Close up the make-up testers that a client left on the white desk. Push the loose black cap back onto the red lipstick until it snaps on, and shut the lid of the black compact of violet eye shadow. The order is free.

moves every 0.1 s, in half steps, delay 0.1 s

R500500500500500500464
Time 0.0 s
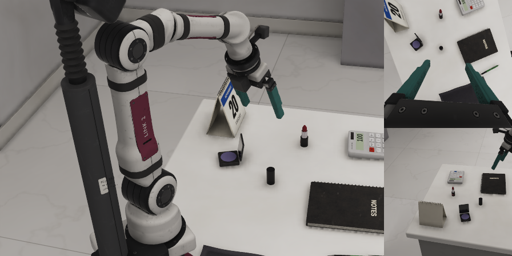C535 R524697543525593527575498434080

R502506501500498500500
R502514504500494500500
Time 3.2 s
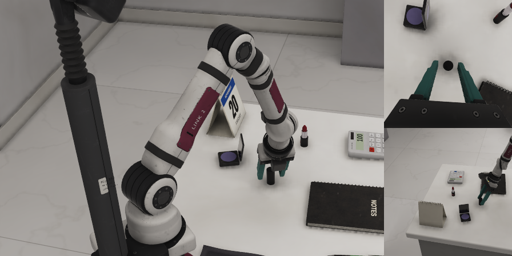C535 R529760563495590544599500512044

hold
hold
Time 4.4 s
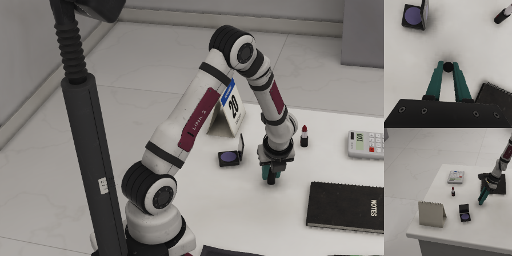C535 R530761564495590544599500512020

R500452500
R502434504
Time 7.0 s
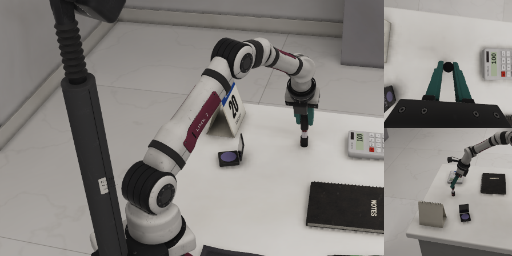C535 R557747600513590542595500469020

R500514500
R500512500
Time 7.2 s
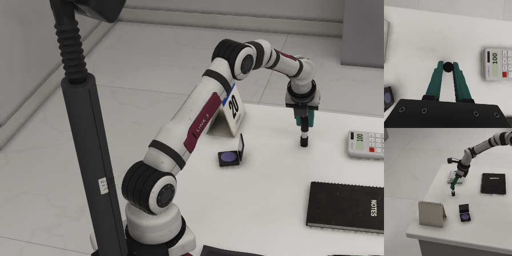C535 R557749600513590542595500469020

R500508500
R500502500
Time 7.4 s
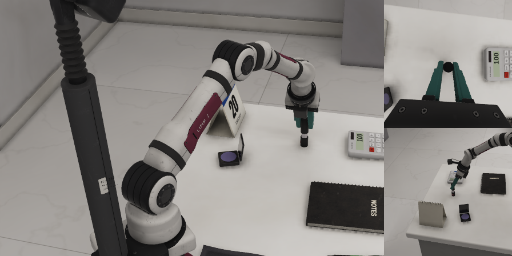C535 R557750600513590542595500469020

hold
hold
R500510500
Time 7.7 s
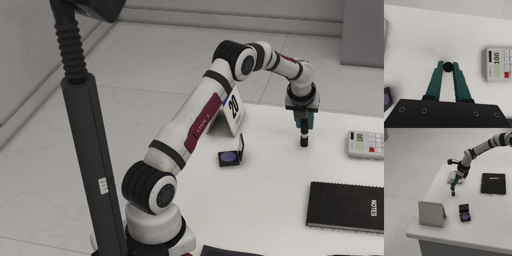C535 R557750600513590542595500469020

R500520500
R500522500
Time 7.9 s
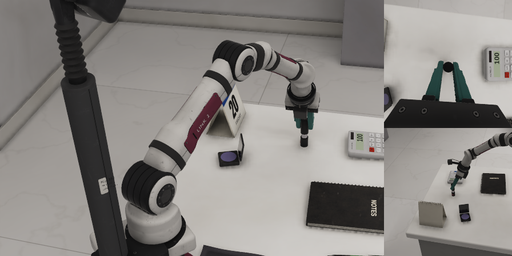C535 R557751600513590542595500469020

R500520500
R500518500
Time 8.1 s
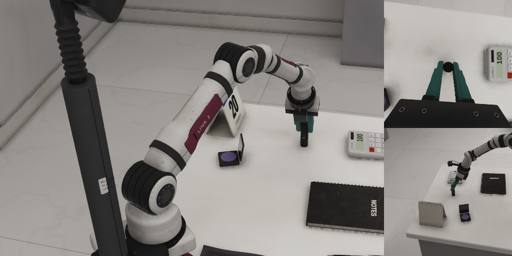C535 R557753600513590542595500469020

R500522497
hold
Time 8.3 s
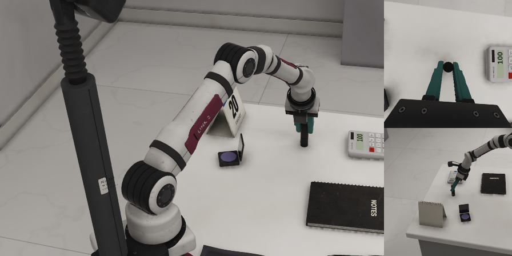C535 R557754600514590542595500469020

R500522500
hold
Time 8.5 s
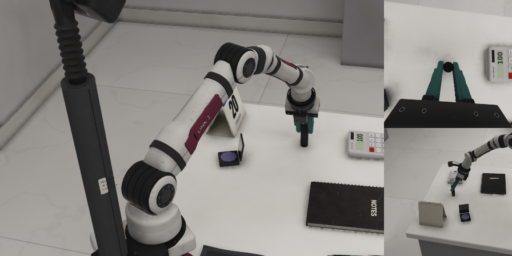C535 R557754600514589543595500469020

hold
R500512497
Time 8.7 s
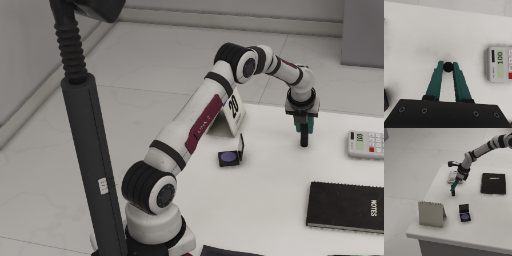C535 R557754600514589543595500469020

R500504497500500500524
R500502500
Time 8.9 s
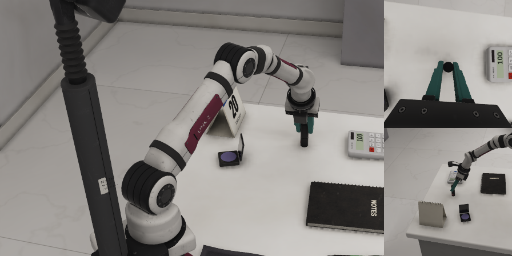C535 R557754600514589543595500469020

R500502500
hold
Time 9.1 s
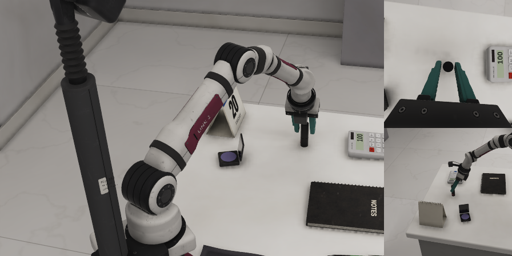C535 R557754600514589543595500469037

hold
hold
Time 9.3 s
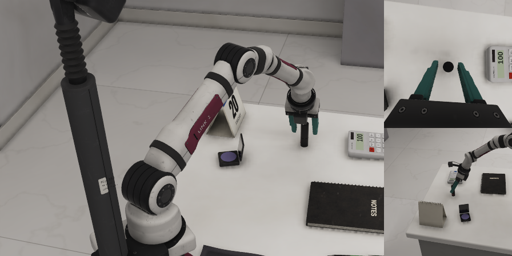C535 R557754600514589543595500469044

R500488497
R498476496
R496456489
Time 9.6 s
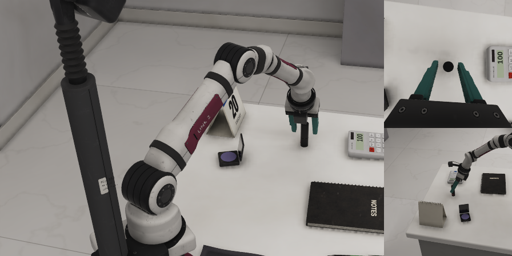C535 R557753600514589543595500469044

R491440486500498500460
R469442482497490500460
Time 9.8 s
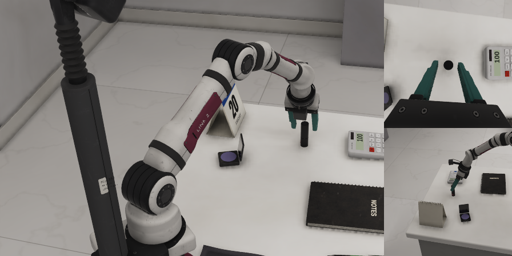C535 R556749599514589543595500469044

R446454479497482500461
R424476481499476502500
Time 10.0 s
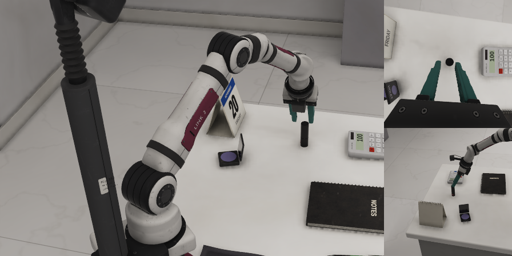C535 R553742597513589543596500472025

R412496481499470502500
R409508481497468500500
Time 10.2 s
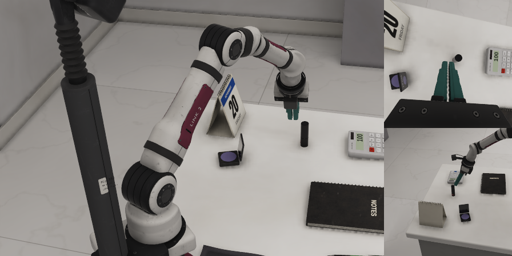C535 R546739595509590544598500480000

R412514481497468500500
R419516484498470503500
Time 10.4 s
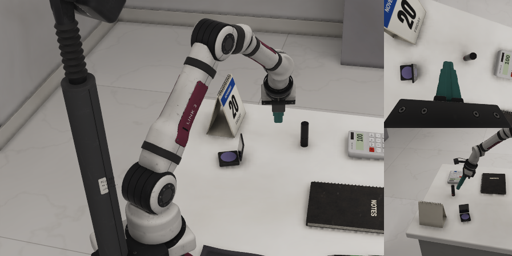C535 R536739593505590544600499492000

R431516485498474503500
R448514489499480502500
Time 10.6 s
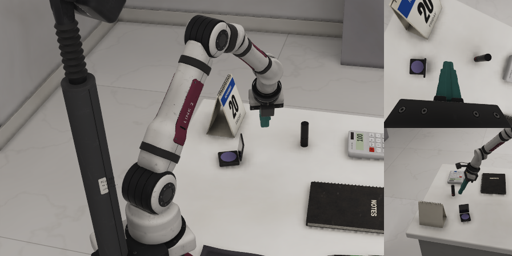C535 R527741591500590543600499503000

R468508493499488502500
R484504498499494502500
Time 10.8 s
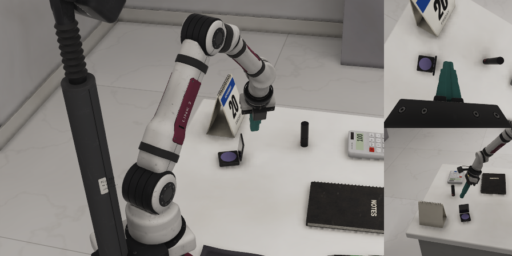C535 R521742590496590543599499511000

hold
hold
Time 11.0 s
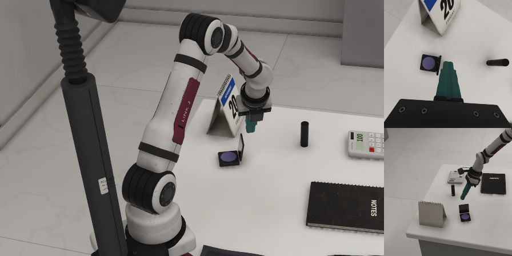C535 R519743590495590542599500513000

hold
R497524498
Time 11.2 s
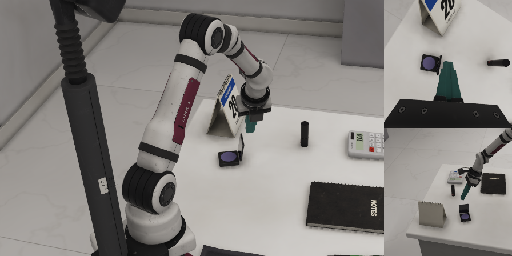C535 R519743590494590542599500513000

R492544497
R487532498
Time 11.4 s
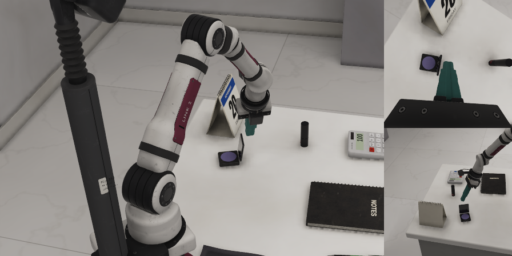C535 R519746589494590542599500513000

R484510498
R484500501
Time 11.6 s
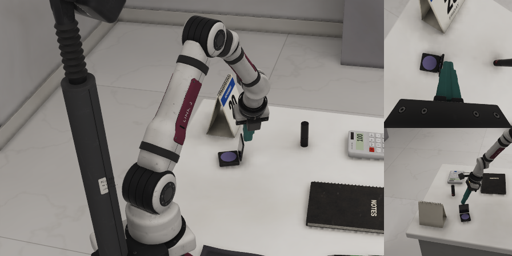C535 R517749589494590542599500513000

R486498499
R491490498
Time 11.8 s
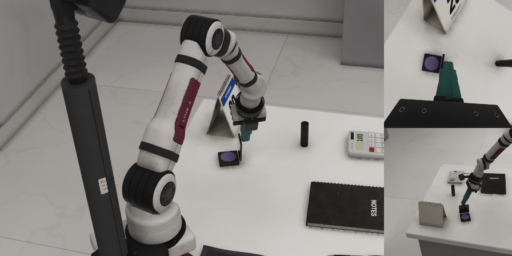C535 R516749589495590542599500513000

R497484500
R493488502
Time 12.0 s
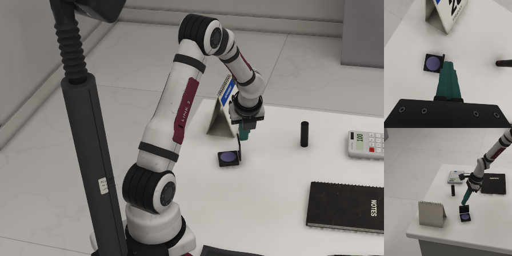C535 R515748589495590542599500513000

R486494505
R489504504
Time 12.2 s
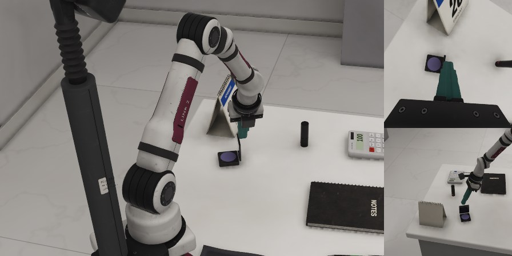C535 R514747590495590542599500513000

R494510501
hold
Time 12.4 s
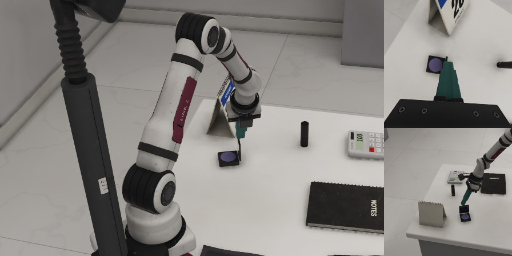C535 R513747590495590542599500513000

hold
hold
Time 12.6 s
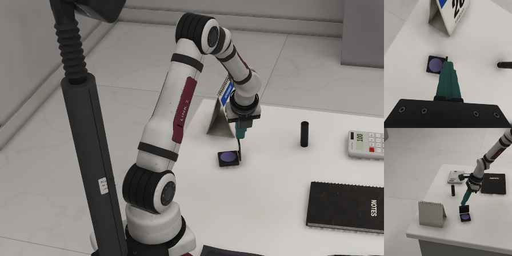C535 R513747590495590543599500513000

R486504499
R474502498
R471506498
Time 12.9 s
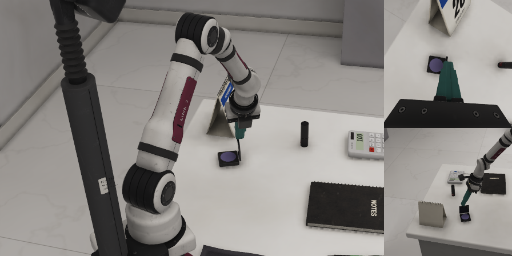C535 R512747590494590543599500513000

R471512498
R471520498
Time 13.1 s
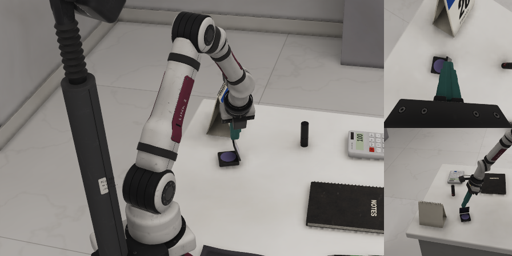C535 R508748590495590543599500513000

R471528498
R471534498
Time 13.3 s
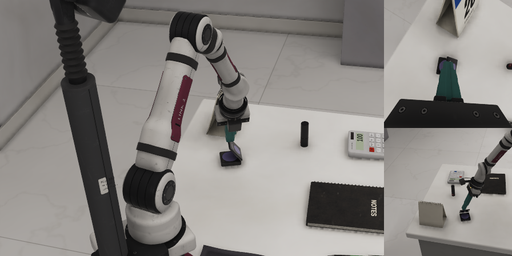C535 R505750590495590542599500513000

R478538499
R488536499
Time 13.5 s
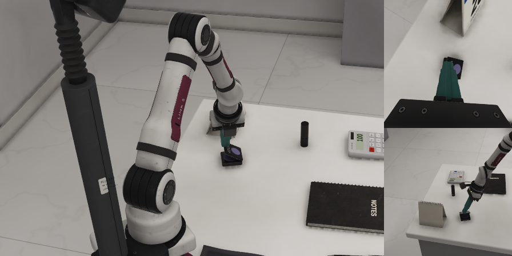C535 R502753590495590542599500513000

R496530499
R498520499
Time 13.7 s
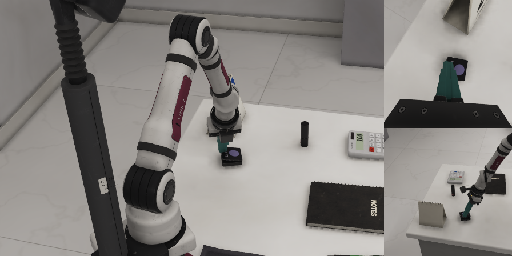C535 R501758589494590542599500513000

R498516499
R498520499
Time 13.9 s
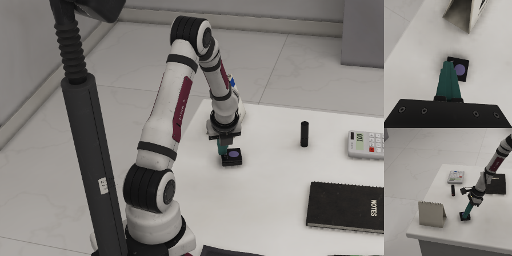C535 R500759589495590543599500513000

R500518500
R500518500
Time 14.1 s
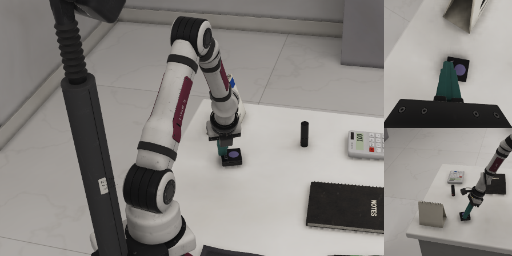C535 R500760589495590543599500513000

hold
hold
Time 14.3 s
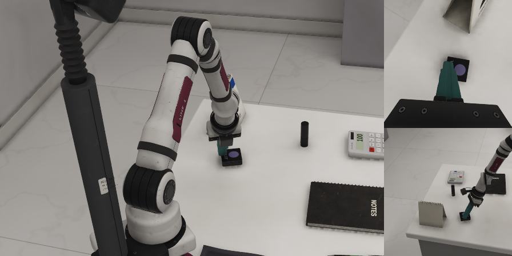C535 R500760589495590543599500513000

R500506500
R498490499497500500540
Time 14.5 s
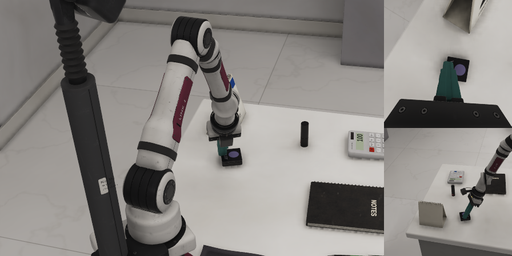C535 R500759589494590543599500513000

R500458497500500500540
R502428491500500500540
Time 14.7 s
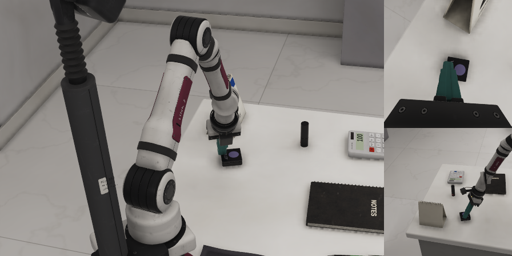C535 R500757589494590542599500513000

R503420480500500500540
R505426474497500500530
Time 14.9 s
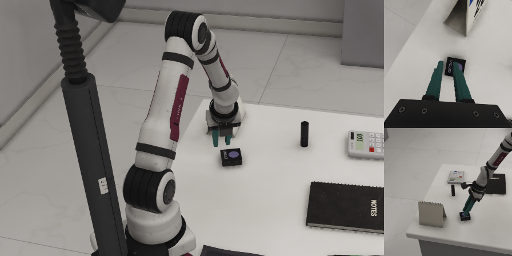C535 R500749588494590543599500513028

R504444478497500500500
R502466487
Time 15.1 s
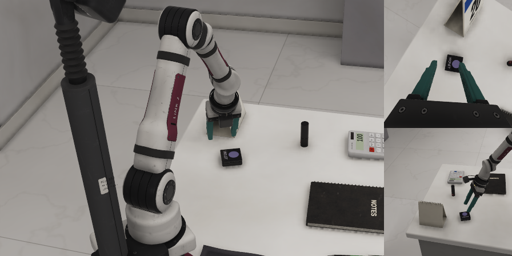C535 R501741585495590542599500513051

R500484493
hold
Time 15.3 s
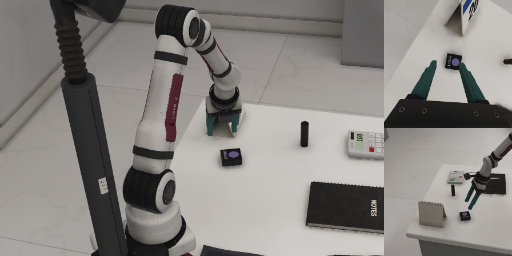C535 R501738584495590542599500513051

hold
hold
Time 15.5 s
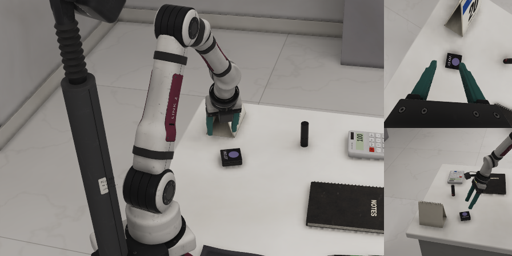C535 R501738584494591542599500513051

hold
hold
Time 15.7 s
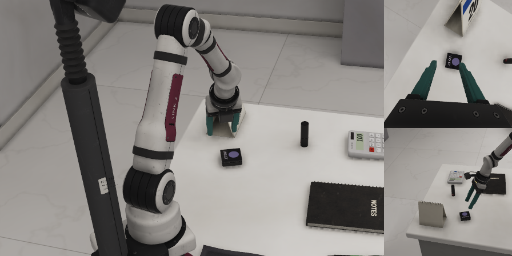C535 R501738584494591542599500513051

hold
hold
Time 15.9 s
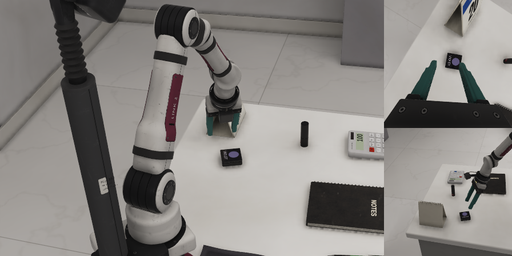C535 R501738584494591542599500513051

hold
hold
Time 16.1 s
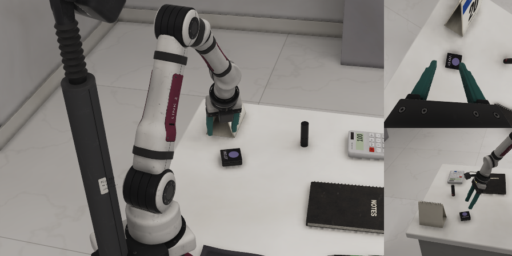C535 R501738584494591542599500513051

done
